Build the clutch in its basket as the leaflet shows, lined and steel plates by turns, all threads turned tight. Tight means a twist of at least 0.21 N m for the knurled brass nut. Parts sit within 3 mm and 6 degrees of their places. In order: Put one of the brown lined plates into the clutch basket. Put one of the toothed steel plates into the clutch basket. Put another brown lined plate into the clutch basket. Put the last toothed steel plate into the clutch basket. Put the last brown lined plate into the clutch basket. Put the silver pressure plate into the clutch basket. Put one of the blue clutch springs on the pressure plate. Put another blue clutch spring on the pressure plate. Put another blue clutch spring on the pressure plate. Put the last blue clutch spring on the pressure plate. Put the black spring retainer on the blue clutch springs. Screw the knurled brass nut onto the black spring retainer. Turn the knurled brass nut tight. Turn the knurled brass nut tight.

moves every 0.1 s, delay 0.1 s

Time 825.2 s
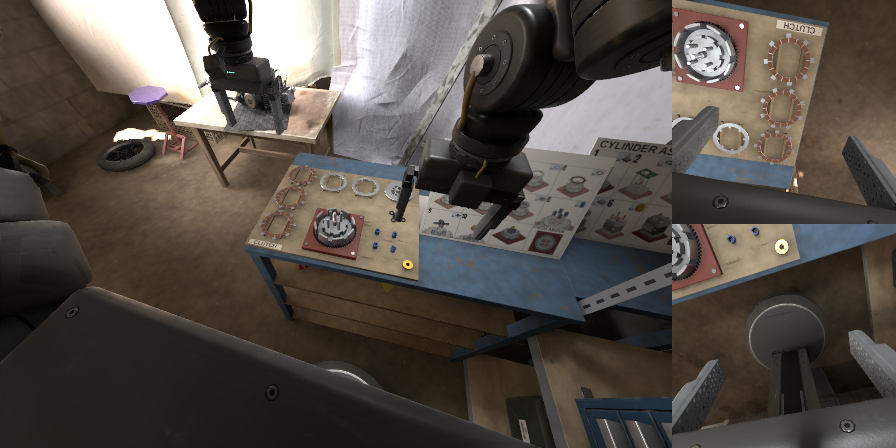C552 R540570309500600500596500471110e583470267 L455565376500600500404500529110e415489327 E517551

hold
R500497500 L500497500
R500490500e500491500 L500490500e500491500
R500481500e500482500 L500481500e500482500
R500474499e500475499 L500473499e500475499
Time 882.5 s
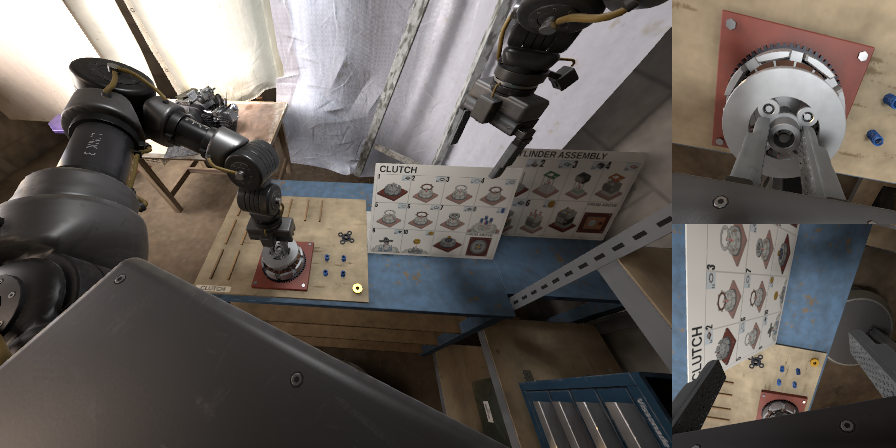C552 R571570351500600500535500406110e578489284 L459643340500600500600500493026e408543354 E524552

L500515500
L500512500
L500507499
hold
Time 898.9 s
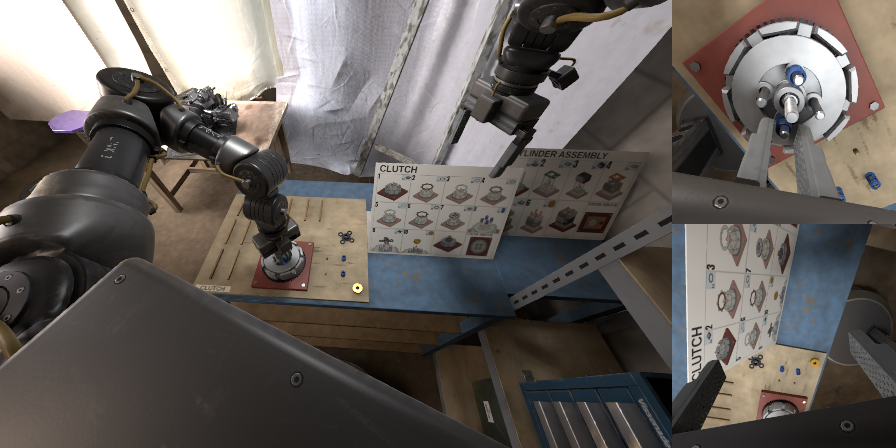C552 R571569351500600500535500406110e578489283 L463642336500600500576500566020e413546356 E524552

L523476497500515500500
L529492496500527500500
L532504496500534501500
L532507496500535500500
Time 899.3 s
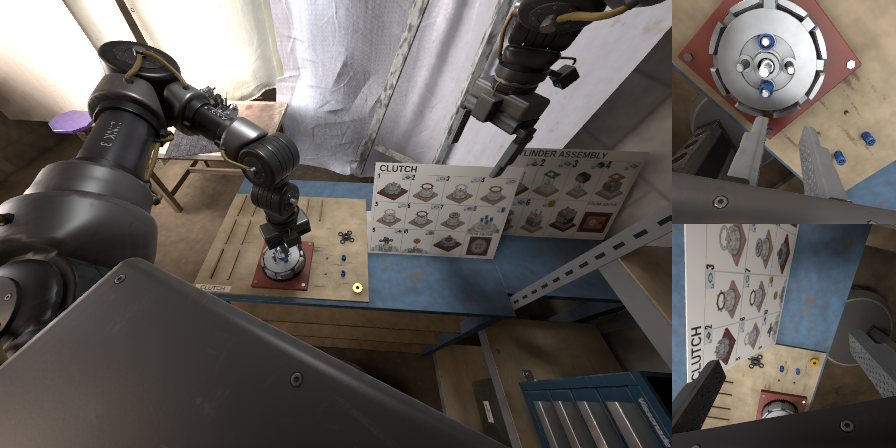C552 R570569351500600500535500406110e578489284 L472635335500600500589500546029e421538358 E524552

L532508495500536500500e540504506
L532507495500536500500
L532507495500536500500
L532507495500535500500
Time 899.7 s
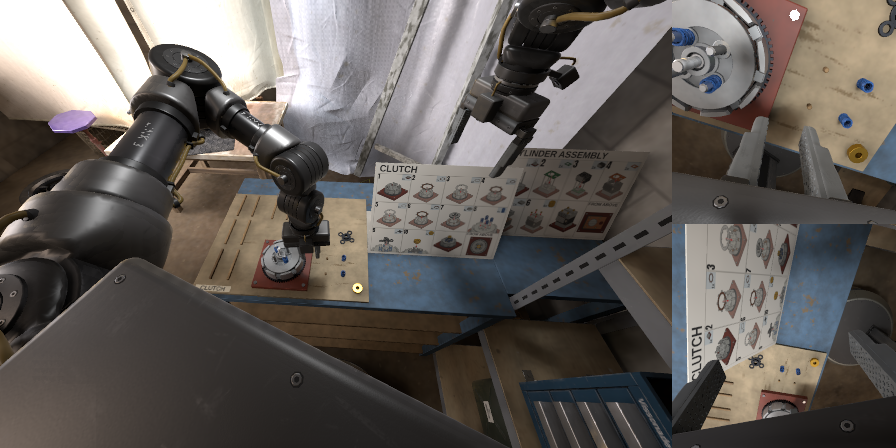C552 R571569351500600500535500406110e578489284 L484638333500600500600500500029e437540360 E524552

L532507495500535500500
L532508496500535499500
L531509496500535499500
L529512496500534500500e531508497
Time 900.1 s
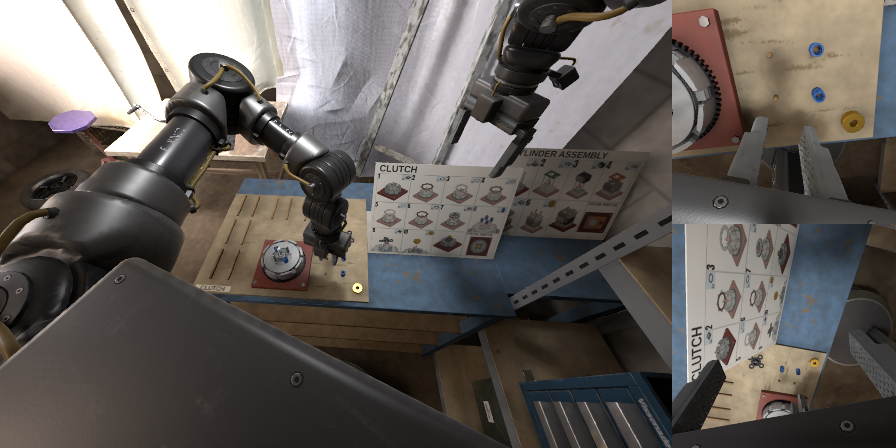C552 R570569351500600500535500406110e578489283 L496641331500600500589500454029e450543360 E524552

L524517496500529500500e529511496
L519521497500523500500e522515497
L512519498500513499500e513513498
L505515499e506512500
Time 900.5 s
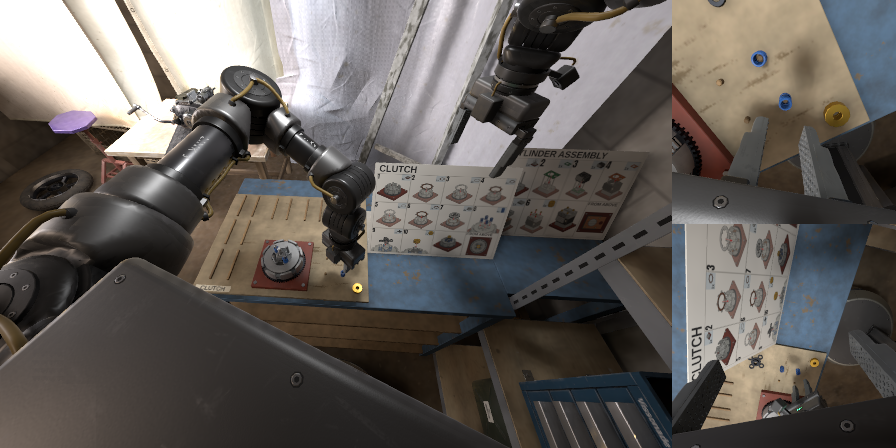C552 R570569351500600500535500406110e578489284 L505647330500600500567500426029e461547359 E524552

L501508500
hold
hold
hold
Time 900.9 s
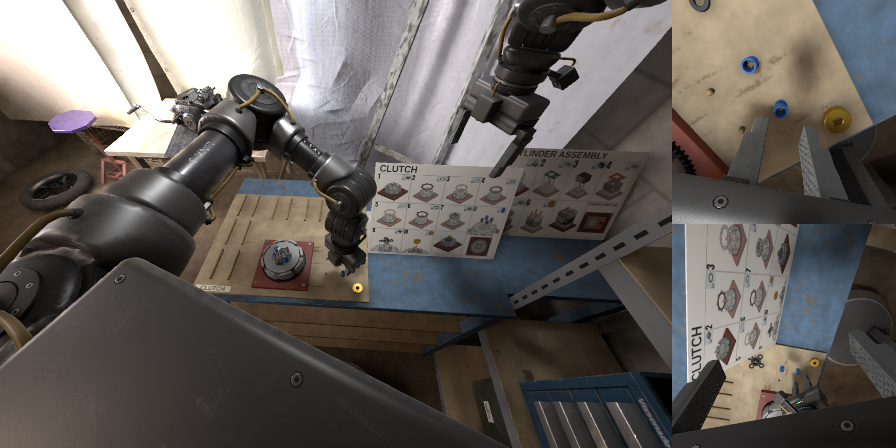C552 R571569351500600500535500406110e578489284 L506650330500600500565500424029e463550359 E524552

L500507502
L500514504
L499521504
L499523503
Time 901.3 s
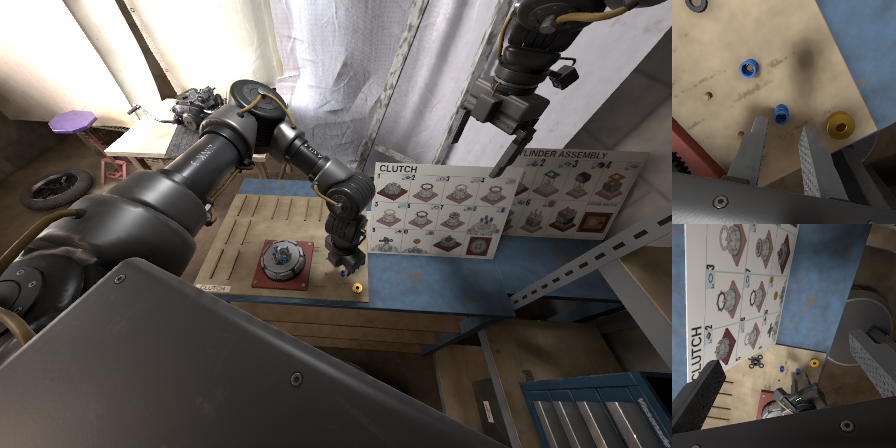C552 R570569351500600500535500406110e578489284 L506654330500600500565500424029e462552359 E524552

L499522501
L500516500
L501508499
hold
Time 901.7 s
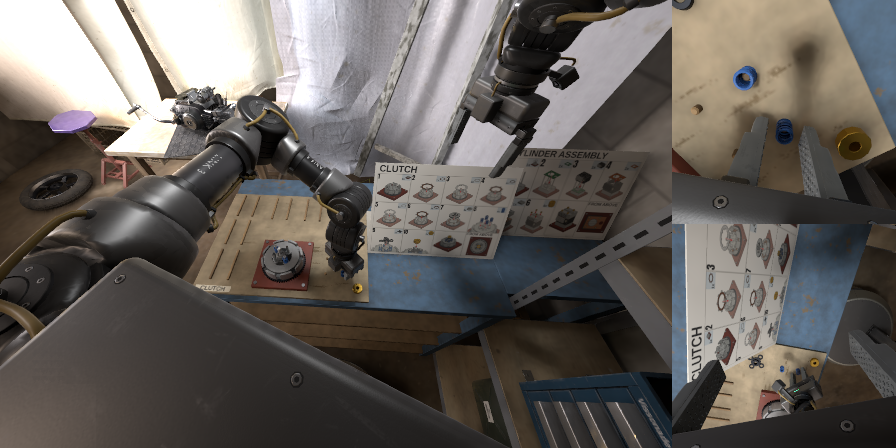C552 R570569351500600500535500406110e578489283 L506661331500600500565500424029e462559358 E524552

L500501500
L500500500500500500471
hold
hold
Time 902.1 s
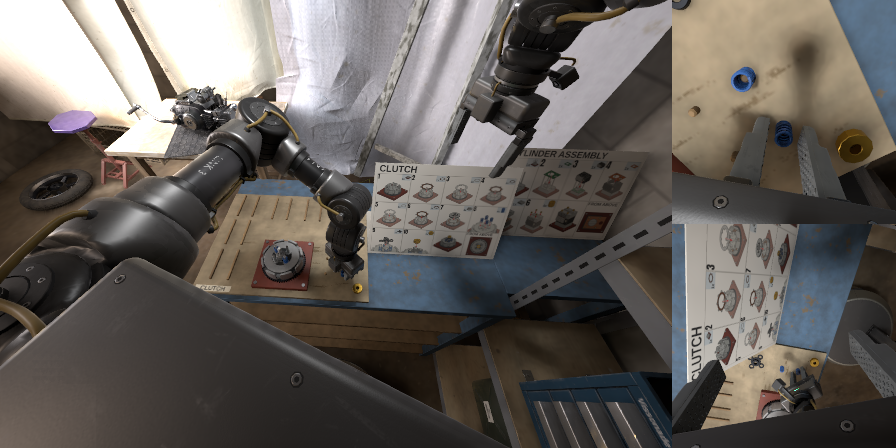C552 R570569351500600500535500406110e578489284 L506662331500600500565500424019e462560358 E524552

hold
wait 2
L500490500
L500479500
L500466500
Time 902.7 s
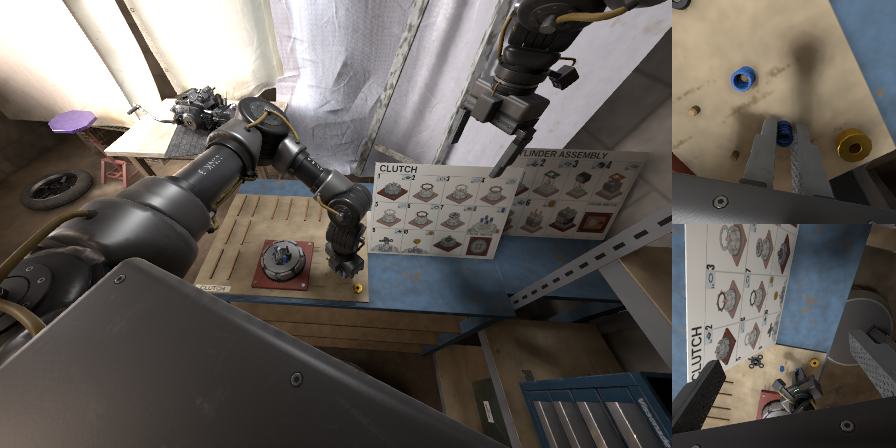C552 R570569351500600500535500406110e578489284 L506661331500600500565500424014e462559358 E524552

L498458500
L490451503e488458501
L480450506e476456501
L466459510e459463502
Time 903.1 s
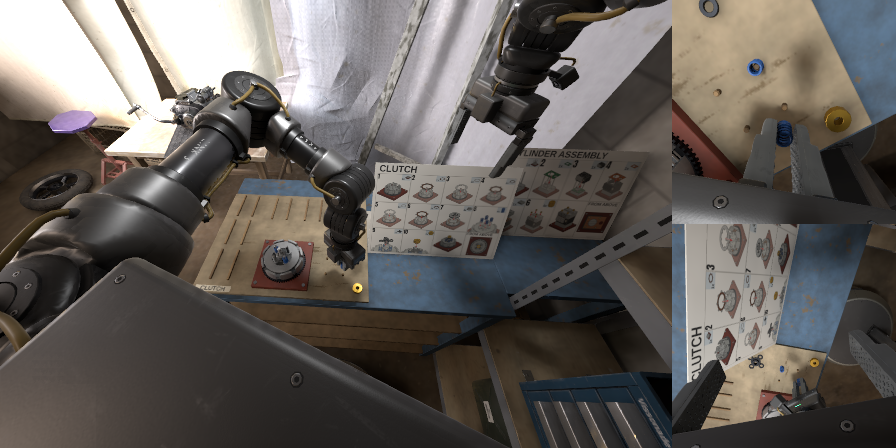C552 R570569351500600500535500406110e578489284 L505645331501600500565500424014e459547359 E524552

L454473513e447477501
L445487516e439489499
L443495517
L443499517500499501500
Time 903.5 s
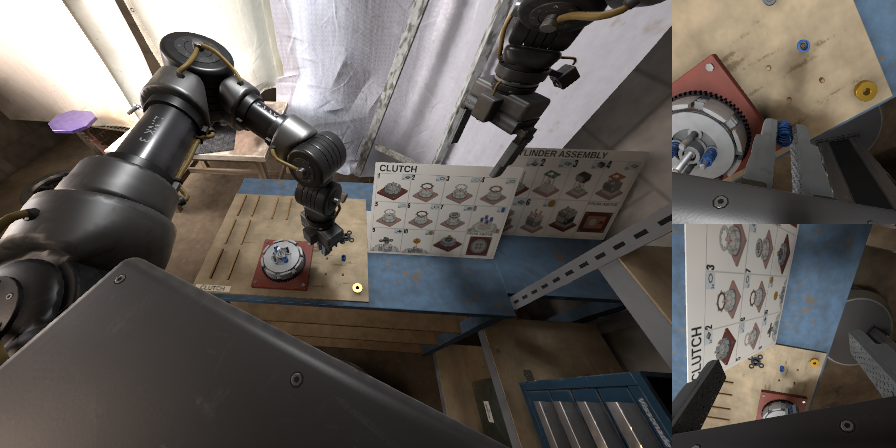C552 R570569351500600500535500406110e578489284 L489633336501600500565500424014e441536360 E524552

L447501516
L455504513
L465508510
L479510506
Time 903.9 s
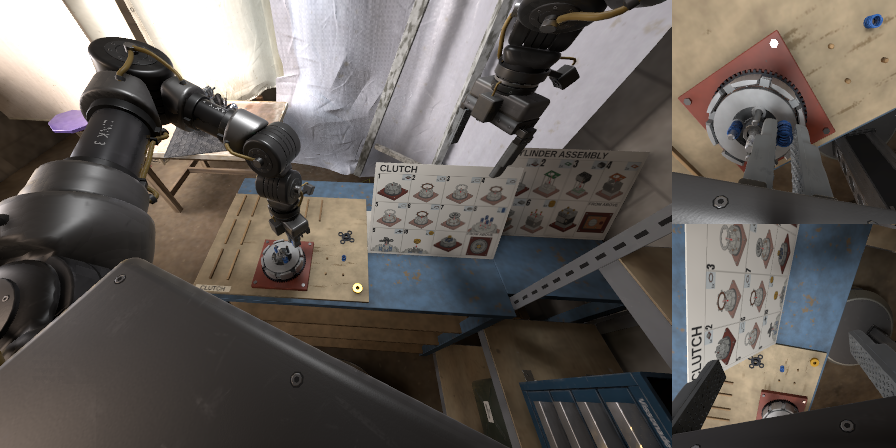C552 R571569351500600500535500406110e578489284 L469634342500600500566500425014e417537356 E524552

L490511503
hold
L500503500
hold
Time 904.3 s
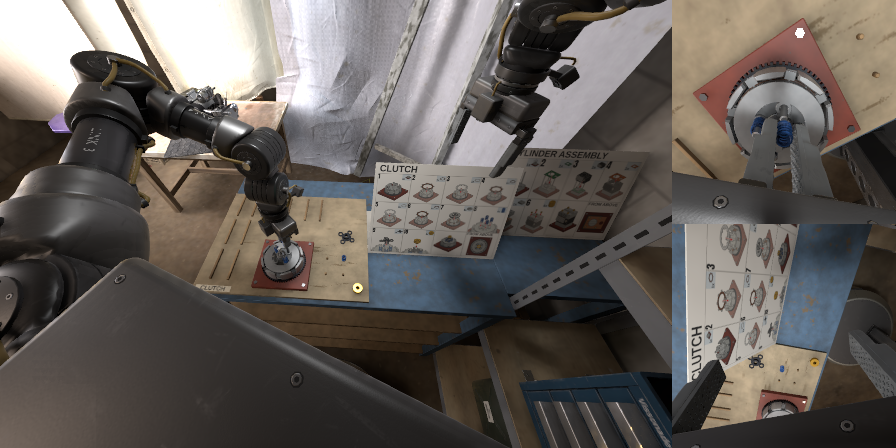C552 R571569351500600500535500406110e578489283 L463637344500600500566500425014e411540355 E524552

hold
L500501500
L500503501
L501507501e501503501
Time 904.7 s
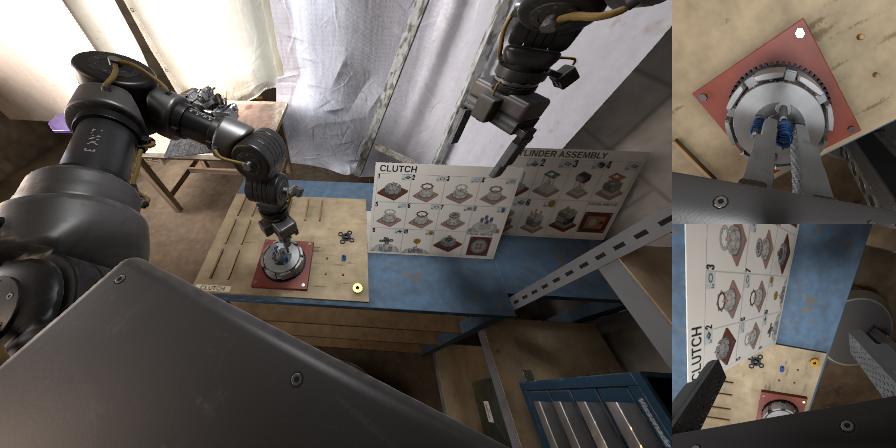C552 R571569351500600500535500406110e578489284 L463637344500600500566500425014e411541355 E524552

L500511500e502506501
L500513500e502506502
L500512500
L500512500
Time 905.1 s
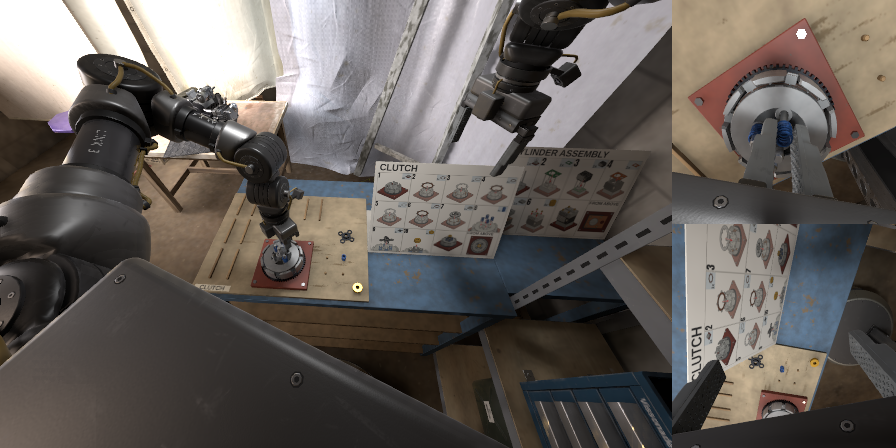C552 R570569351500600500535500406110e577489283 L463641344500600500566500425014e411542355 E524552

L500514499
L500512500
L500510500
L500506500
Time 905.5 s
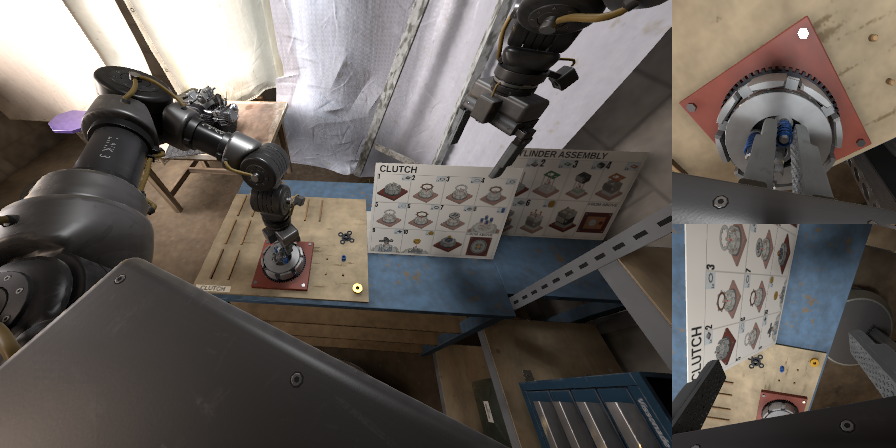C552 R570570351500600500535500406110e578489284 L463646344499600500566500425014e413546356 E524552

hold
hold
hold
L500500500500500500510
L500500500500500500506
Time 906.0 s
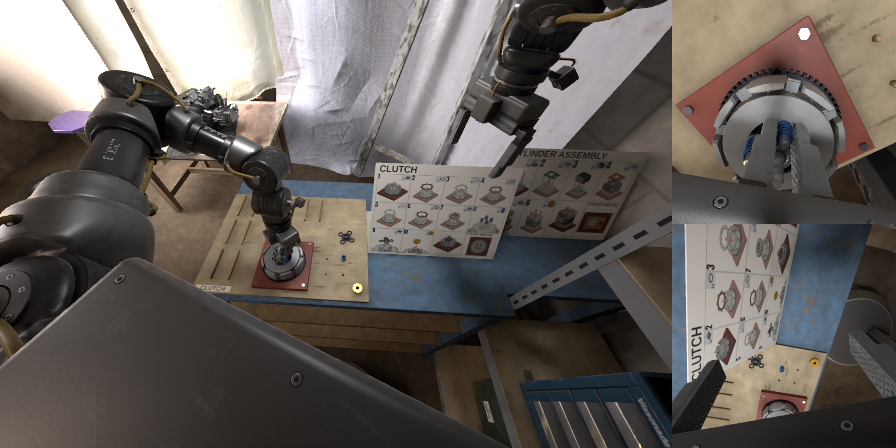C552 R570569351500600500535500406110e578489284 L463648344500600500566500425014e413547356 E524552

hold
hold
L500493500
L500482500
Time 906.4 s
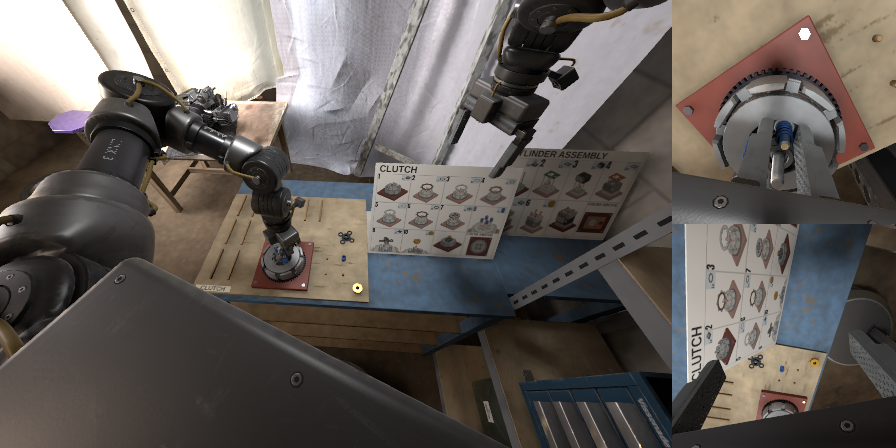C552 R571569351500600500535500406110e578489284 L463648344500600500566500425020e413547356 E524552

L505471500
L514463499
L529471499500499500509
L545489499500497500500e548488511
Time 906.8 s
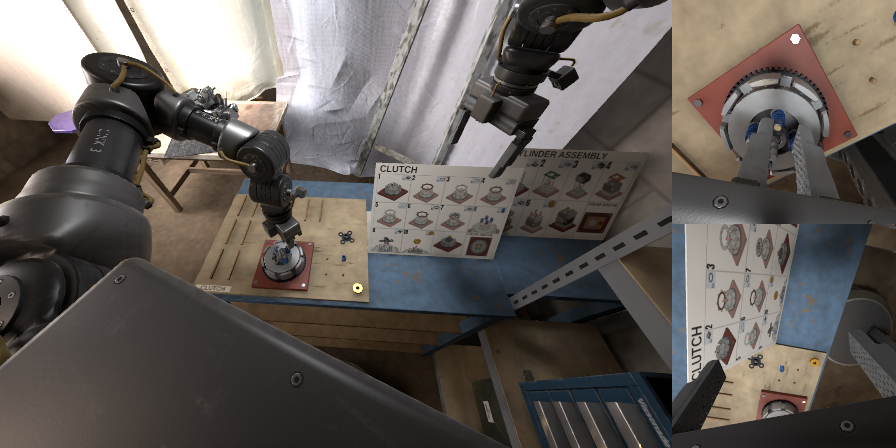C552 R571569351500600500535500406110e578489284 L467637344500600500566500425020e413541356 E524552

L557507499499495500500
L561513500500495500500
L560514500500495500500
L558515499500495500500
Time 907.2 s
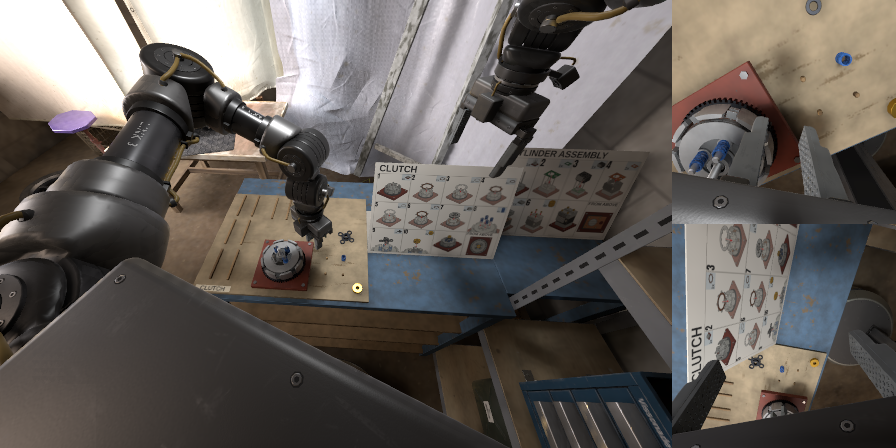C552 R570569351500600500535500406110e577489283 L487638344500600500570500429029e433539360 E524552

L550518499500495499500
L538523499500496499500
L523523500e524516498
L510520500
